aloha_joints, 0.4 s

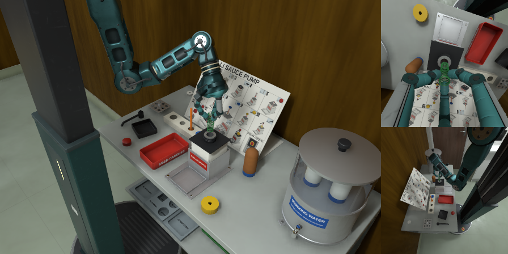R joints 38 1 121 -37 -102 -127, 283 -243 252, 0 0 -100, 27 96 0, 18, tips 0 -16 152, 14 8 152, -16 9 152. Torso joints 839. Base. Camera -382 -836 907, 54 56 -62, 72 -69 1
[0.669, 0.025, 2.107, -0.650, -1.774, -2.218, 0.12, 0.000, -0.016, 0.152, 0.014, 0.008, 0.152, -0.016, 0.009, 0.152, 0.839, 0.000, 0.000, 0.000]

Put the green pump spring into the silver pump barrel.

[0.669, 0.000, 2.088, -0.649, -1.728, -2.188, 0.02, 0.000, -0.010, 0.150, 0.006, 0.002, 0.148, -0.009, 0.005, 0.149, 0.839, 0.000, 0.000, 0.000]
